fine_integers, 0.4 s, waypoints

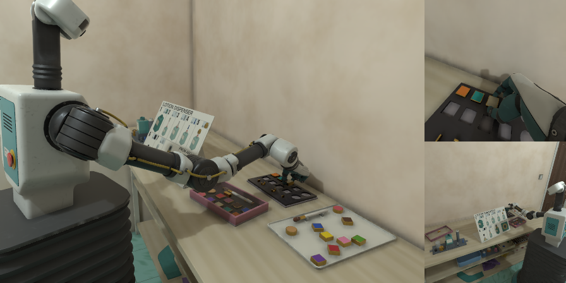R 766 -272 29, 19 38 -91, 95 -30 7, 13, tips 15 27 124, 15 65 125, 6 45 63, -10 43 56, -22 42 51. Base. Camera -221 -853 534, 67 68 -30, 72 -70 1
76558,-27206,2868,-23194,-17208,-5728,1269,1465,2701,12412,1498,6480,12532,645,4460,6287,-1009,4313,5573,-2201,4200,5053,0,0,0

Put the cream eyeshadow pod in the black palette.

76779,-27573,2556,-22449,-16294,-5757,1973,1450,2139,12408,1524,6999,12546,643,4463,6282,-1022,4337,5560,-2162,4201,5044,-1,0,2
